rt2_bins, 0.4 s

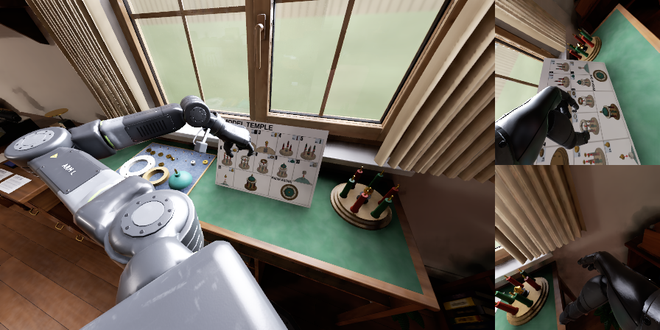R 627 -196 199, 1 80 -60, 100 -4 -4, 96, tips 15 -12 123, 21 106 124, 4 106 125, -13 107 122, -28 104 102. L 310 469 205, 18 24 -95, -81 58 0, 31, tips 15 -15 125, 15 -78 125, 6 -43 75, -10 -40 66, -21 -39 60. Base. Head 54 41. Camera 71 69 583, 41 61 -68, 80 -59 -5

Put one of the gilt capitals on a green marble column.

0 128 128 128 128 128 128 0 128 128 128 128 128 128 128 128 128 128 128 128 128 128 128 87 185 123 129 127 174 172 128 128 128 128 128 128 128 128 128 128 128 128 128 128 128 128 128 128 128 128
